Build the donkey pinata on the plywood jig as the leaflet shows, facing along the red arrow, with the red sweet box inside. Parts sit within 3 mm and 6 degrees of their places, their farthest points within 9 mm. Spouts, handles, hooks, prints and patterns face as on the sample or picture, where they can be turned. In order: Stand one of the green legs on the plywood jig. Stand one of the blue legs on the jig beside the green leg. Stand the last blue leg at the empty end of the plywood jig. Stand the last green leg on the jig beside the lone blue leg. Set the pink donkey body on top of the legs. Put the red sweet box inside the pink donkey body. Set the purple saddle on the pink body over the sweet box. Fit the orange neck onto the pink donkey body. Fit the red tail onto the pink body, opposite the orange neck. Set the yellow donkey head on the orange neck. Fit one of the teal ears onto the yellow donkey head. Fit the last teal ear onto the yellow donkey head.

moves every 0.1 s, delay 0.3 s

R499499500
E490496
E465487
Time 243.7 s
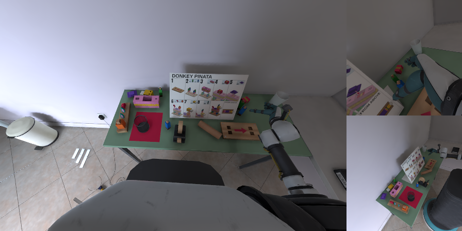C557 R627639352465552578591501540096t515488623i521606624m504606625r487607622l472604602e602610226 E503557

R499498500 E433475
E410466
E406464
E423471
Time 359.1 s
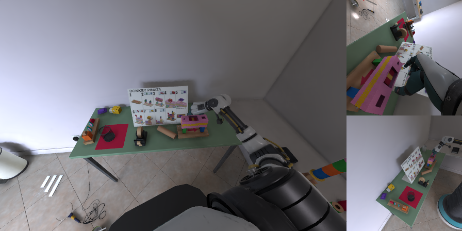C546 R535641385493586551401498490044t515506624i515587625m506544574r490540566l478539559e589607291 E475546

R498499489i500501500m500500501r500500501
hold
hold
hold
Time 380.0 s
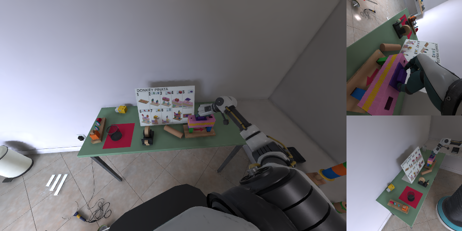C546 R548650389497589546400500494028t513516624i514573625m506545563r490543556l478541551e589605293 E475546

R503480495497488500500t501500500m500500506l500500503
R502485496498490500500m500501504l500500503
R501491497r500500502l500500502
Rr500500502
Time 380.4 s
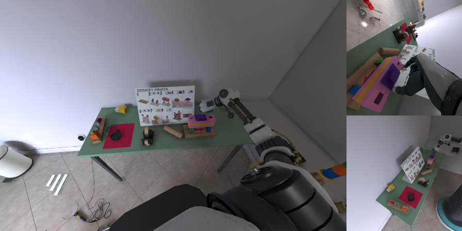C546 R549639388492590543402500482043t514506624i515586625m506542571r490541561l478540556e591599296 E475546

Rm500500501r500500502
Rl501500501
Rr500499501
hold
Rl500499501 B500500502
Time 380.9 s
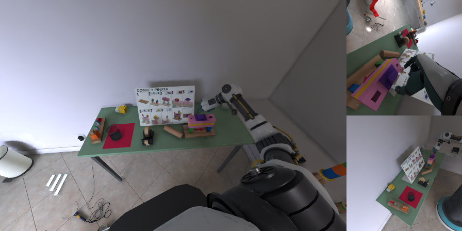C546 R549637387490591541403500476042t515507624i515586625m506544574r490541565l478540558e591597298 E475546

B502499508
B504498516
B506496524
B507495533
B509494541
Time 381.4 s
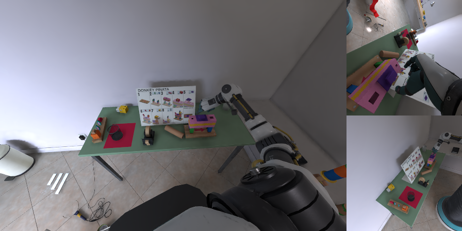C546 R549637387490590541403500476042t515507624i515586625m506543574r490540566l478539560e591597298 E475546

B511494548
B512493554
B514492561
B515491567
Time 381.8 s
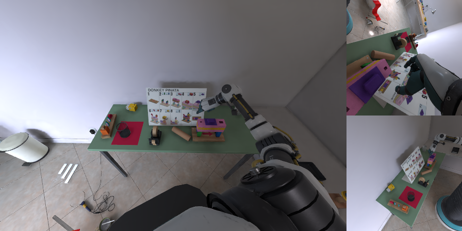C546 R549637387489591541403500476042t515507624i515586625m506543574r490540566l478539560e592597296 E475546

B516491571
B517490575
B518490578
B519490581
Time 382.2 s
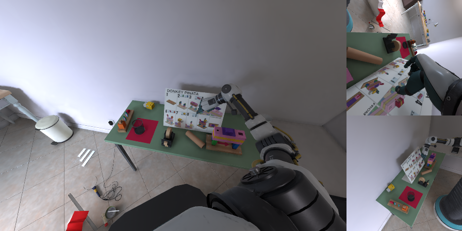C546 R549637387490591541403500476042t515507624i515586625m506543574r490540566l478539560e592597295 E475546

B519490581
B519489582
B519489583
B518490581
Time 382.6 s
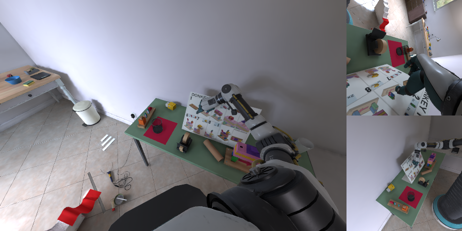C546 R549637387490591541403500476042t515507624i515586625m506544574r490540566l478539560e592597294 E475546

B518490579
B517491575
B516491570
B515492565
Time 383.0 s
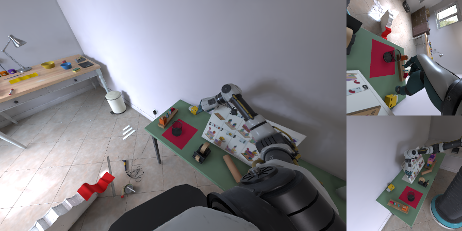C546 R549637387490591541403500476042t515507624i515586625m506544574r490540566l478539560e591597298 E475546

B514492560
B513493555
B511493548
B509494541
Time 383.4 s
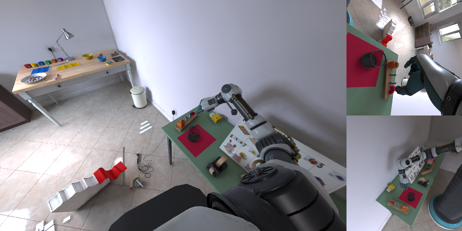C547 R549637387490591541403500476042t515507624i515586625m506544574r490540566l478539560e592597295 E475546

B507495533
R500497497500500500500 B505497525
R499497497 B503498517
B502499508
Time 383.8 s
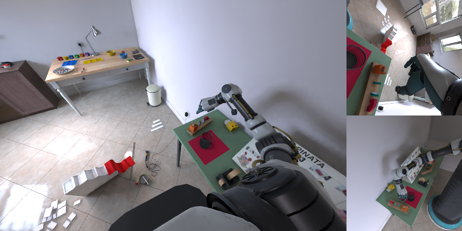C547 R549637387490591541403500476042t515507624i515586625m506544574r490540566l478539560e591597297 E475546

hold
hold
hold
hold
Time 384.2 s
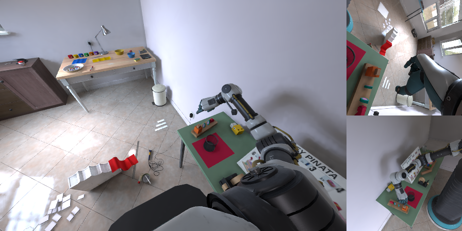C546 R549637387490591541403500476042t515507624i515586625m506544574r490540566l478539560e591597298 E475546

hold
R499509498499496500500
R498521497498492499500
R498530496498488499500
R497534496497485498500
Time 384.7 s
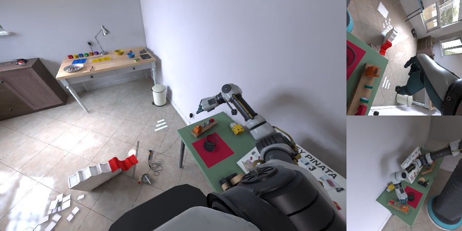C546 R549637387490591541403500476042t515507624i515586625m506544574r490540566l478539560e591597298 E475546

R497535496497484498500
R497534495497484498500
R497528495497487498500
R497520496498491498500
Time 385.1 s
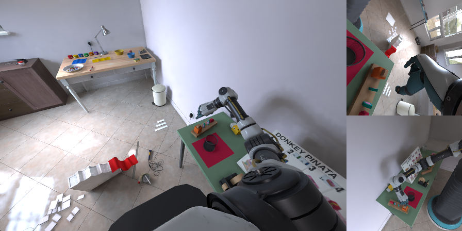C546 R549649386484592535408500460042t515507624i515586625m506544574r490540566l478539560e581604302 E475546

R499510497
hold
hold
hold
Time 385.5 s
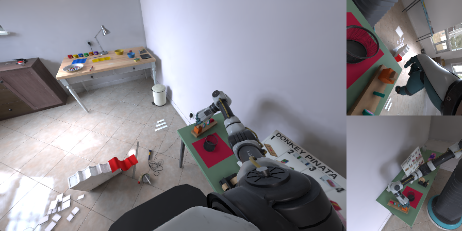C547 R548662384480594528418500443042t515507624i515586625m506544574r490540566l478539560e569606309 E475546

hold
hold
R499505498t500505500i500495500
R499513498
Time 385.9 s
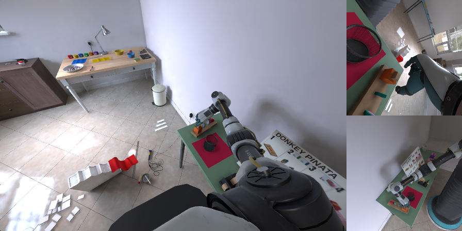C546 R548663384480594528418500443042t515507624i515586625m506544574r490540566l478539560e568606309 E475546

R499519499t500502500
R499521499t501510500i501489500m500500498r500501498l501501498
R499518499t500503500i500496500m500500499r500501500l500501500
R499513498t499500500i500502500m500500501r500500501
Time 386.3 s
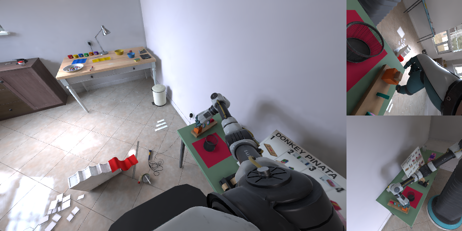C546 R548667384481594528418500443036t515511624i515582625m506544574r490540566l478539560e567606310 E475546

R499506498t499496500m500500501l500500501
Rt500497500m500500501
hold
hold
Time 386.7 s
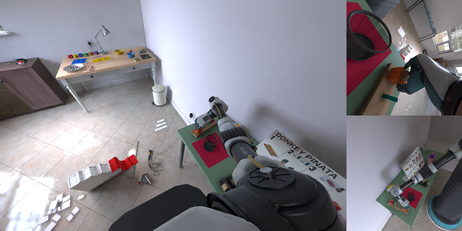C547 R548675384480594528418500443032t515514624i515579625m506543573r490540566l478540559e561605313 E475546

Rt500506500i500495500
hold
Ri500495500
Rt500504500i500496500
Rt500504500i500496500
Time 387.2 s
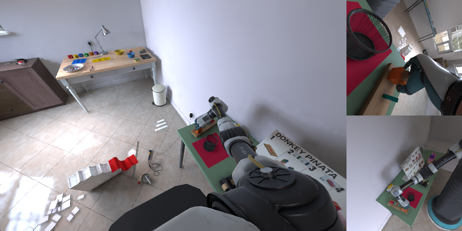C546 R548675384480594528418500443033t515513624i515580625m506543574r490540566l479539560e561605313 E475546

Rt500504500i500496500
Rt500499500i500496500
Rt501508499i501492499m500500499r500500499l500500499
Rt501518496i502483496m500500497r500500497l500500497
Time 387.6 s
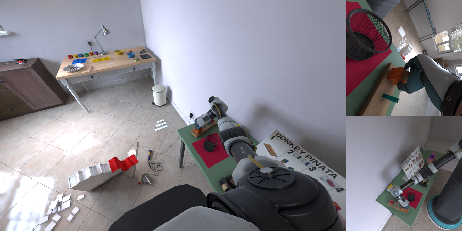C546 R548675384480594528418500443024t515519625i515574625m506543574r490540566l479539560e561605313 E475546

Rt502527493i503476493m500500497l501500497
Rt501518496i501484496m500500497r500500497
Rt501510498i501491498m500500497r500500497l501501498
Rm500500497r500500497l501500498
Rm500500497r500500497l500500498
Rm500500497r500500497l500500498
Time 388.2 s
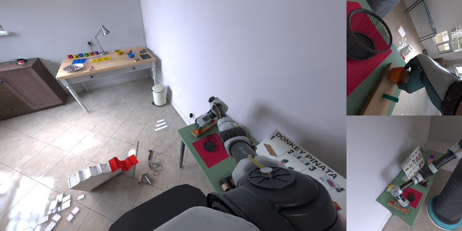C546 R548675384481594528418500443021t515522624i515572625m506543570r490540563l479539557e561605313 E475546

hold
Rm500500497r500501497l500501498
R499498497
hold
Rm500501499r499501499l500501499
hold
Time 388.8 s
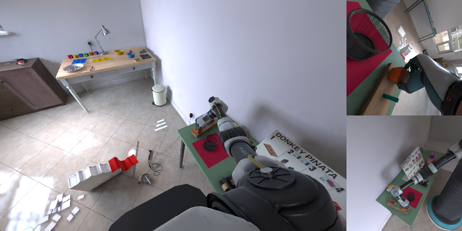C546 R548675384481594528418500443021t515521624i515572625m506544565r490540558l479540553e561605313 E475546

hold
R500488498r500502499
R500478498
R501466499500502500500
R501457499500504500500
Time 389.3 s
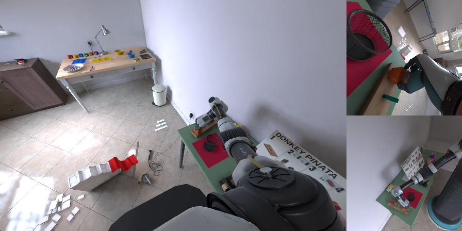C546 R548675384481594528418500443022t515521624i515572625m506544563r490541557l478542552e561605313 E475546

R504449500500508500500t501511498i501489498
R506445501500512500500t501514497i501487497
R506443502500514501500t502517496i502484496
R506443502500515501500t502519495i502482495
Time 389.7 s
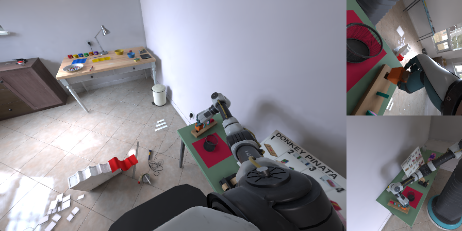C547 R548663384482594529416501445022t515521624i516572625m506544563r490543556l478542551e569606308 E475546

R505444502500514500500t502522494i502479494
R505446502500513500500t502519495i502481495m500501499l500500499
R504457501500510501500t501516497i502484497
R503469500500507501500t501513497i502487497
